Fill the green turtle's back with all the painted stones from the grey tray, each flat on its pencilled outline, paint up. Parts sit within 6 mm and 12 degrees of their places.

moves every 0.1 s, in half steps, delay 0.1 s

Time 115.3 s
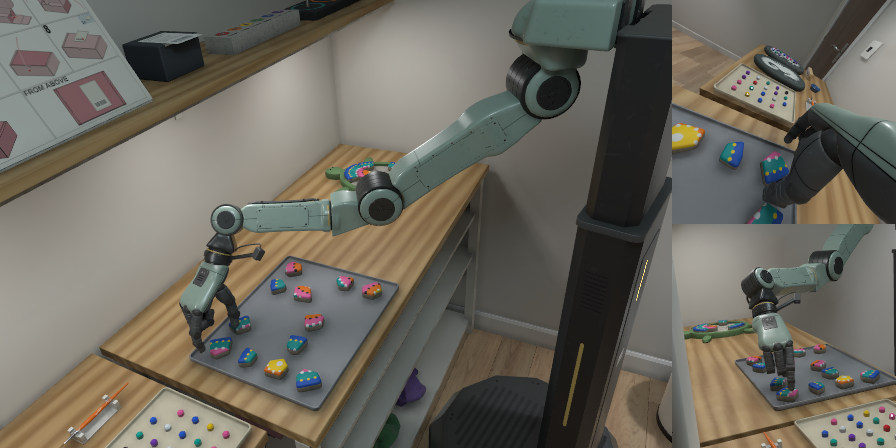C532 R419707473507599492436498423053t520507649i520605650m508552590r487548579e516647510

R500514500t500503500i500497500
R500528502t500505500i500495500
R500534502
R500530500t500504500i500495500
R500522500t500504500i500495500
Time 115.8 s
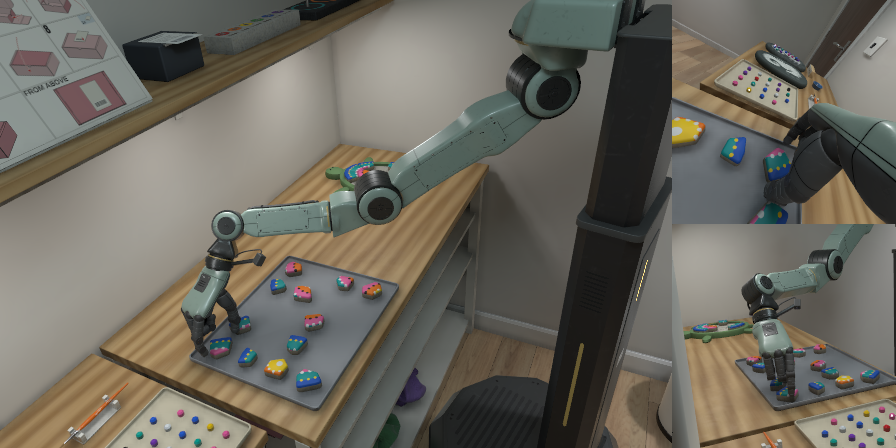C532 R419713473507599492436498423046t519511649i520600650m508552590r487548579e515646510

R500514500i500495500
Rt500504500i500495500
Rt500504500i500495500
Rt500504500i500495500
Rt500501500i500499500
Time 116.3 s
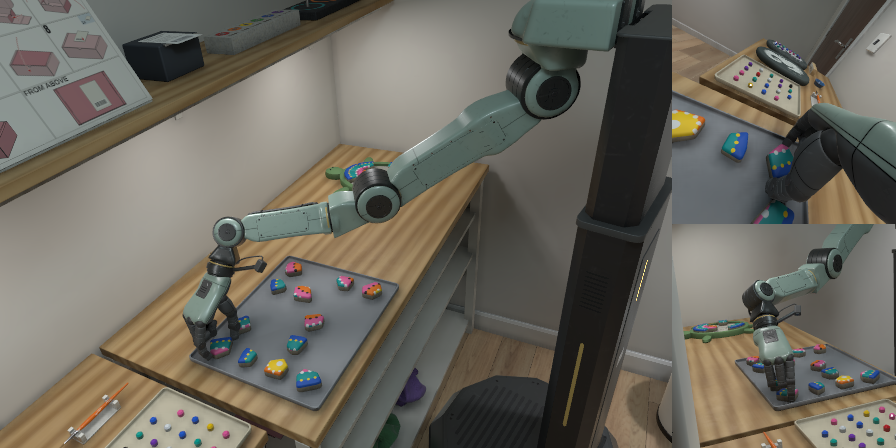C532 R419715473507599492436498423038t519516649i520593650m508552590r487548579e515646510

Rt501506499i501494499m500500498r500500499
Rt501512498i501488498m500499496r500500496
Rt501516498i502485498
R500492500m500500496r500500496
R500484500t501516498i502484498m500500496r500500497
R500472500m500500496r500500497
R502462502m500500496r500501497
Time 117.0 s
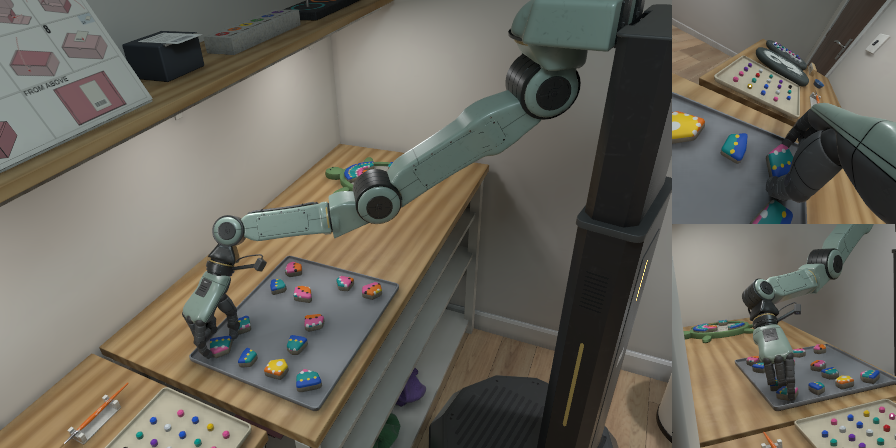C532 R419713473507599492436498423035t520517648i520592650m508552584r487549574e516647510

R507458513500504500500
R515460529500510498500m500500496r500501497
R523470548500516498500
R528480562500520498500m500501497r500501497
R535490575502526498500
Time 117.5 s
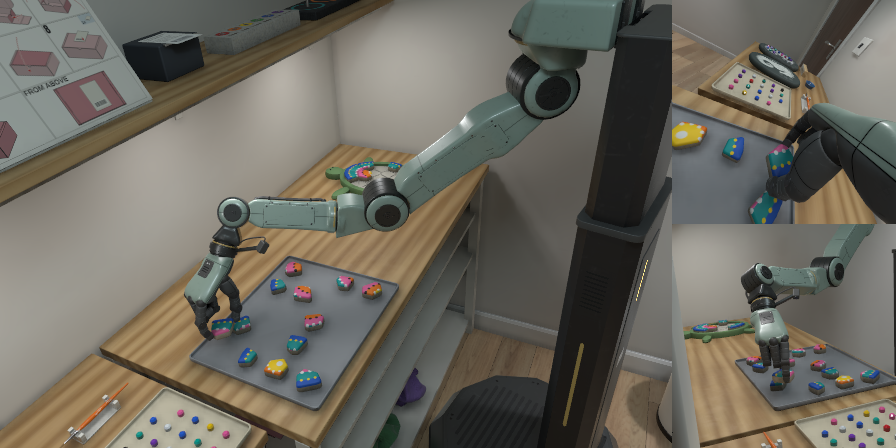C532 R422703481506599492429499429035t520518648i520592650m508552578r487550569e523657514

R541494586502532498500
R546498596502536498500m500501499r499501499
R548496600502540496500
R548494600502542496500
R546494600502544496500
